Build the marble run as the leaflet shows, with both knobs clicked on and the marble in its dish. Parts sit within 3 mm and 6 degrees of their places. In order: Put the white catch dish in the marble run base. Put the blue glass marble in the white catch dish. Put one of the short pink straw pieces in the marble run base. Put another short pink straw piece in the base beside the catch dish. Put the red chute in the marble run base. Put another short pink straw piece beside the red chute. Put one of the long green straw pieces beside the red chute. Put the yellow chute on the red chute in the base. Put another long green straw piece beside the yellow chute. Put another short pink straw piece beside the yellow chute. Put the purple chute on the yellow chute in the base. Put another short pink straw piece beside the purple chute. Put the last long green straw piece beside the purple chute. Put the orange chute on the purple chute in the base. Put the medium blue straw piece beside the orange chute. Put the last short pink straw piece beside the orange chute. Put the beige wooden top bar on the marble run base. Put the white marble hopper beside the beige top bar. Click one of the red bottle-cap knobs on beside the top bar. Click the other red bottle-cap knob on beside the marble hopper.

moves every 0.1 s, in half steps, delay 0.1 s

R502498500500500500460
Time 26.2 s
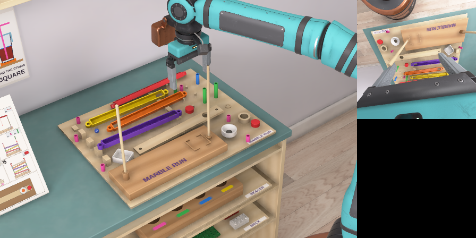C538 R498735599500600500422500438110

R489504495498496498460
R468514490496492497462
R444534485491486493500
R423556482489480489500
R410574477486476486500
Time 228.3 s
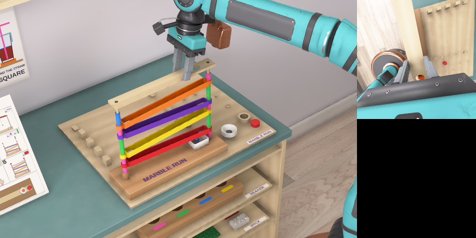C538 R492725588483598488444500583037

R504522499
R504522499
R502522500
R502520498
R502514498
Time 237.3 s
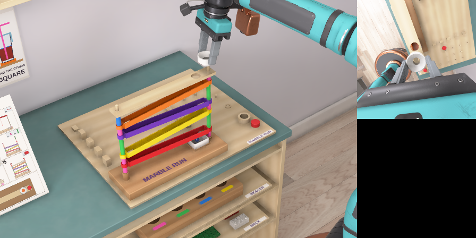C538 R509719599481598490456500590046

hold
R487502490
R471506482
R461516477502500500500
R461524479
R472530484
R482532488
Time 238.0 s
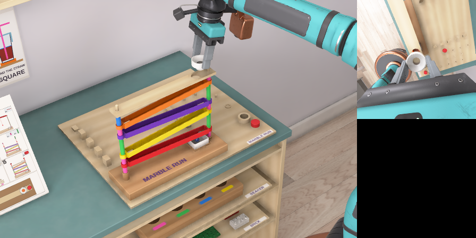C538 R504722596482598491456500590046

R491524493
R497514496
R500510498
R502512498
R502516498
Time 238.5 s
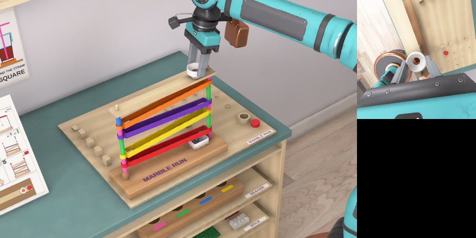C538 R502726595481598491456500590046

R502516498
R502512500
hold
hold
hold
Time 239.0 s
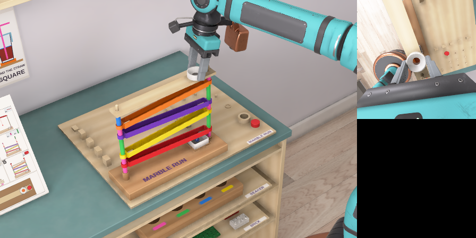C538 R502729595481598491456500590046

R502498498
hold
hold
R502498498500500500516
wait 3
R502486502
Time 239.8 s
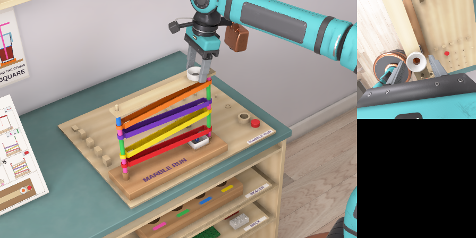C538 R502729595481598491456500590062

R501464506
R499444522
R496430547502498498500
R495436569503496496482
R493454582503496494500
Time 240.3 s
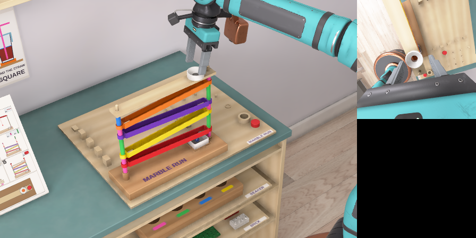C538 R501721599482598492456500590059

R492490580503496494500
R493532571503496494500
R494572561503496494500
R495602557505496493500
R497618553505496491500
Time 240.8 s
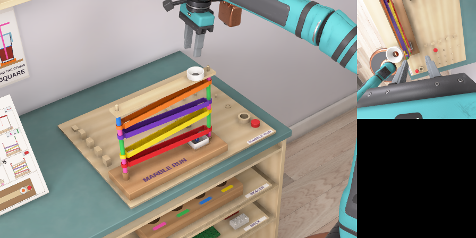C538 R499724614487599493453500588044

R497626553505496491500
R497628553505496493500
R497628555505496493500
R497626555505496493500
R497626557505496493500
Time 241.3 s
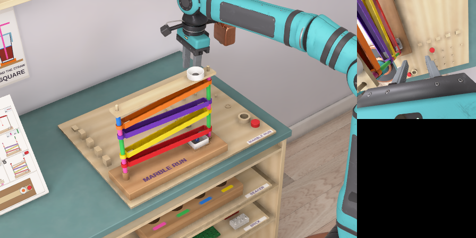C538 R499749625492600495451500587044

R496626559505496493500
R496624561505494493500
R496622561505496493500
R494618563505496493500
R495604557505496493500
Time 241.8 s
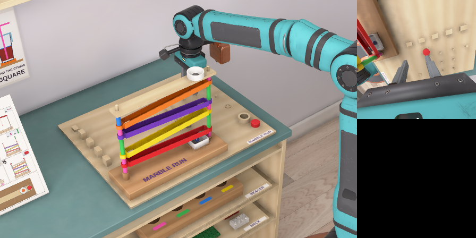C538 R497774636497600497448500585044

R496582547
R498556531503498496500
R500530518
hold
R502502502
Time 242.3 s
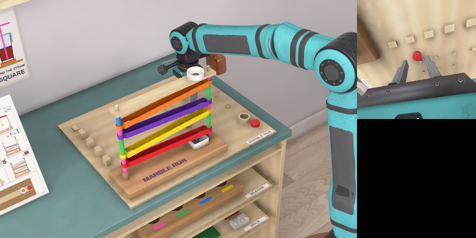C538 R497788644500600499446501584044

hold
hold
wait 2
R502512498
R502526498
R502536498
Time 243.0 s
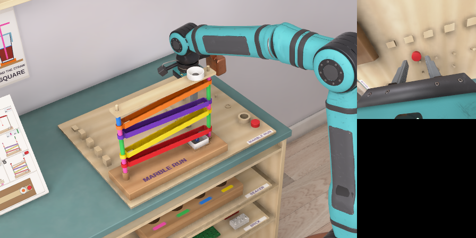C538 R497789644500600500447500585044

R502538500
R502534500
R502530500
hold
hold
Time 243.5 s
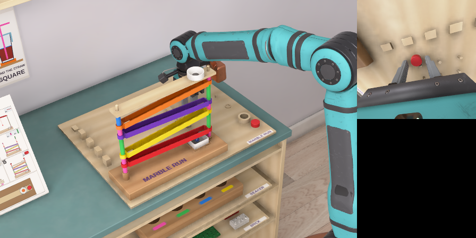C538 R497796644500600500447500585044

R502502498
hold
R502498498500500502474
hold
R502498500
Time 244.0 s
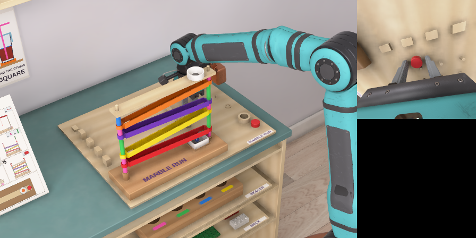C538 R497797644500600500447500585032

hold
hold
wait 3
R500474498
R499446496
R492412483
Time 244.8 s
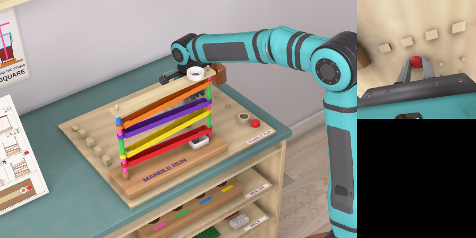C538 R497796644500600500447500585028

R484392468500498500500
R471382445
R462382426
R456386413500498500500
R453388405500496500500
